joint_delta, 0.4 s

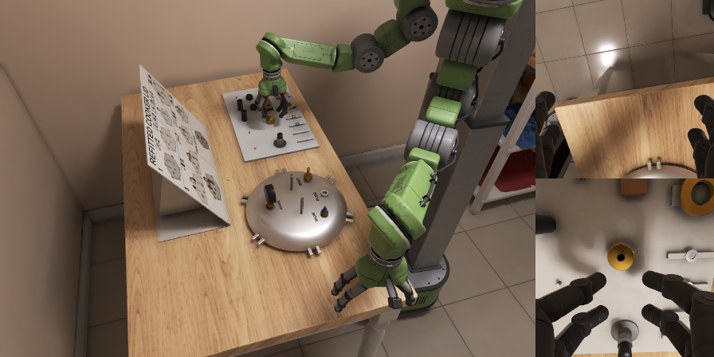R joints 7 -29 69 63 134 130 -59, 439 -238 844, 0 1 -100, -100 -10 0, 33, tips 18 -25 146, 18 25 147, -18 25 147, -18 -25 146. L joints 52 -7 77 39 125 141 -112, 356 552 938, 0 -1 -100, 100 -8 0, 126, tips 18 74 147, 18 -74 147, -18 -74 147, -18 74 147. Torso joints 727. Base. Camera 613 937 1730, -8 -69 -72, -99 15 -3

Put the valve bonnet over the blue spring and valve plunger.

R545533466477524458476501t500500500i500500500m500500499r500500500 B500500500
